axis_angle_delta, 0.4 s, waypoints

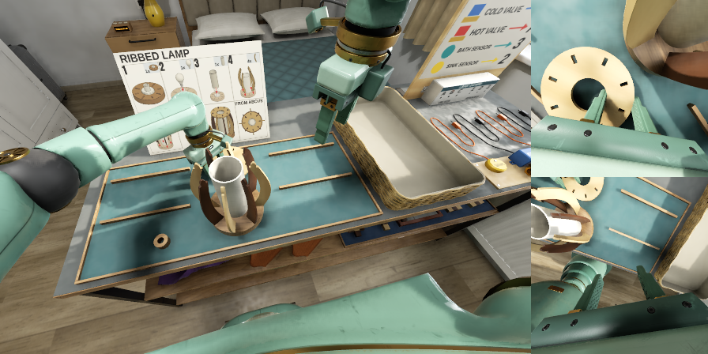R 406 -196 284, 2 1 -100, 56 -83 0, 60. L 556 41 22, -17 -14 -97, -62 79 0, 42. Base. Camera 161 -17 523, 56 -13 -82, -23 -97 0

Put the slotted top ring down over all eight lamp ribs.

right position: 0.4 -1.9 0.4; rotation: -0.50 -0.08 0.86 0.4
left position: 0.6 0.0 3.2; rotation: 0.22 -0.18 0.96 0.5; gripper: 3.2
base: 0.0 0.0 0.0
